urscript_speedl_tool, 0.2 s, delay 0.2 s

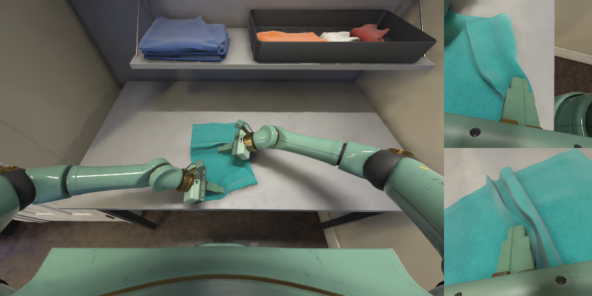R -3 545 357, -80 58 14, 17 0 99, 0. L -7 540 187, 79 62 0, 0 -1 -100, 0. Base. Head 0 56. Camera 564, 0 83 56, 100 0 0

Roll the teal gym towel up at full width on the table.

speedl(in_tool([0.009, 0.054, 0.005, -0.03, -0.02, 0.06]), a=5) # right
rq_move(255) # right
speedl(in_tool([0.000, 0.000, 0.000, 0.00, 0.00, 0.00]), a=5) # left
rq_move(255) # left
set_base([0.000, 0.000, 0.00])
set_head([0.00, 0.00])
